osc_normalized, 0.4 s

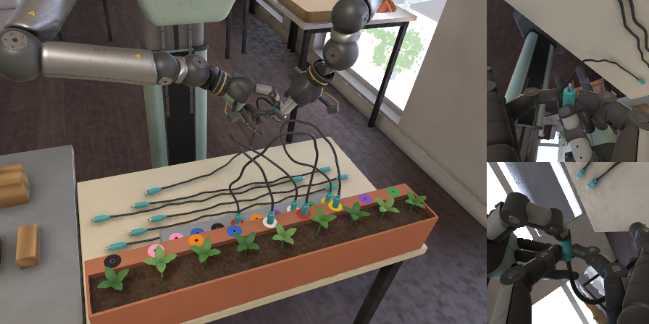R 409 145 180, 25 86 -44, -38 -33 -86, 7, tips 0 -14 144, 23 78 145, 0 11 146, -23 85 142. L 417 158 166, -38 -32 -87, 64 -77 0, 19, tips 0 20 128, 23 -91 139, 0 -17 130, -23 -87 141. Base. Camera 1162 -278 711, -70 32 -64, 36 93 7

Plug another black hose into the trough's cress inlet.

[0.000, 0.000, 0.000, 0.000, 0.000, 0.000, 1.00, 0.000, 0.000, 0.000, 0.000, 0.000, 0.000, 0.000, 0.000, 0.000, 0.000, -0.020, 0.007, 0.000, 0.000, 0.000, 0.000, 0.000, 0.000, 0.61, 0.000, -0.015, 0.006, 0.000, -0.038, -0.036, 0.000, 0.007, 0.005, 0.000, -0.042, -0.031, 0.000, 0.000, 0.000]
